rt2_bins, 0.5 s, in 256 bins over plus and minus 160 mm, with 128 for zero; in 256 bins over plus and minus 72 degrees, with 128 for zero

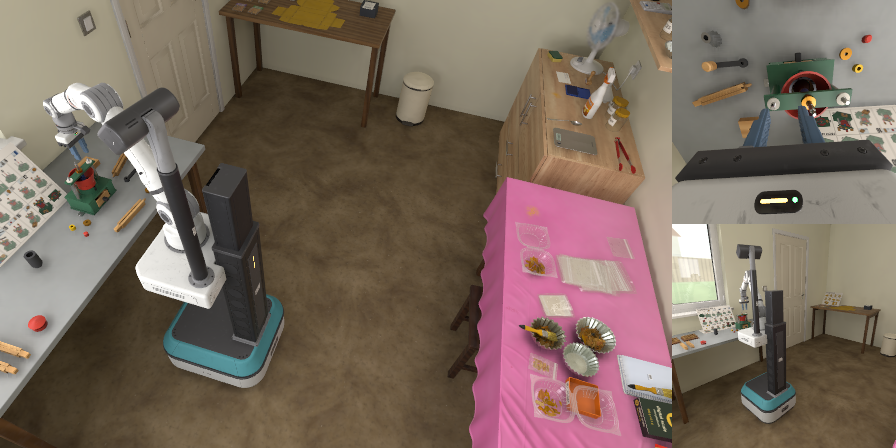R 600 -179 235, -1 0 -100, 0 100 0, 37. Base. Camera -667 831 1441, 12 -63 -77, -96 -27 7

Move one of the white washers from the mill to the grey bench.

0 132 117 91 128 128 128 169 128 128 128
